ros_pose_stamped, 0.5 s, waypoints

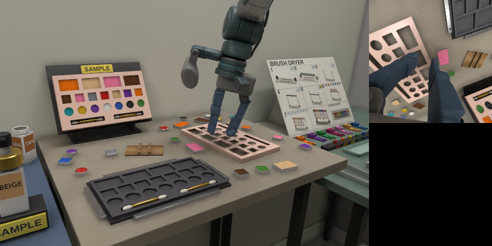R 445 -311 53, 15 12 -98, 84 51 20, 29. Base. Camera 132 315 291, 51 -80 -31, -84 -55 2
pose: {position: {x: 0.4453, y: -0.3109, z: 0.0526}, orientation: {x: 0.488, y: 0.867, z: 0.093, w: 0.037}}
gripper: {position: 0.0289}
base: {forward: 0.0000, left: 0.0000, turn_left: 0.000}

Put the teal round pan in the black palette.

pose: {position: {x: 0.5028, y: -0.5062, z: 0.0509}, orientation: {x: 0.690, y: 0.711, z: 0.036, w: 0.133}}
base: {forward: 0.0000, left: -0.0001, turn_left: 0.000}
